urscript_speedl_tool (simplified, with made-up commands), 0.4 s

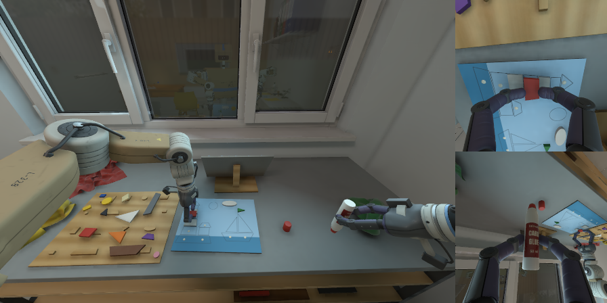R 312 355 254, -34 72 61, -88 -1 -48, 19, tips 0 -17 146, 0 18 146. L -141 523 379, 0 100 0, 3 0 100, 18, tips 0 19 130, 0 -16 131. Base. Head 14 31. Camera 548, 0 52 85, 100 0 0

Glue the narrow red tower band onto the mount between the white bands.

right: speedl(in_tool([0.000, 0.000, 0.000, 0.00, 0.00, 0.00]), a=5)
right: rq_move(248)
right: set_thumb([0.000, 0.000, 0.000])
right: set_index([0.000, 0.000, 0.000])
left: speedl(in_tool([-0.004, -0.004, 0.018, 0.00, 0.00, 0.00]), a=5)
left: rq_move(248)
left: set_thumb([0.000, 0.000, 0.000])
left: set_index([0.000, 0.000, 0.000])
set_base([0.000, 0.000, 0.000])
set_head([0.00, 0.00])
